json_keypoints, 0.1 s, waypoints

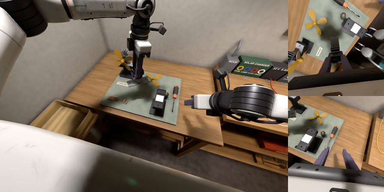R 456 -138 148, 52 13 -84, 24 -97 0, 56. L 514 159 215, -8 11 -99, -80 -60 0, 32. Base. Head 15 53. Camera 142 19 551, 58 16 -80, 26 -97 0
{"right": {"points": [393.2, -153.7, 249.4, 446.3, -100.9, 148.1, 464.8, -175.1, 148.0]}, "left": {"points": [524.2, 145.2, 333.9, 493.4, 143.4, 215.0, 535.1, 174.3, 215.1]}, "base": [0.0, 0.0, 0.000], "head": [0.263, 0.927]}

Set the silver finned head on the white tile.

{"right": {"points": [392.1, -152.5, 249.5, 446.9, -100.5, 148.7, 464.6, -174.9, 148.9]}, "left": {"points": [512.0, 112.8, 340.5, 492.9, 115.6, 221.7, 505.7, 131.0, 221.7]}, "base": [-0.1, 0.0, 0.000], "head": [0.274, 0.915]}
